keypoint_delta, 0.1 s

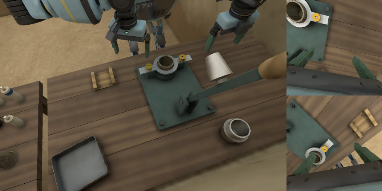R -59 415 416, 1 100 -1, -97 2 24, 110. L 279 405 431, 0 100 0, 95 0 30, 110. Base. Camera 602, -3 88 48, 100 4 0

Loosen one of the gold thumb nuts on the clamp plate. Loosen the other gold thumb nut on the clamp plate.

R501501500461501509539499492 L496502501464500478535500524 B500500500
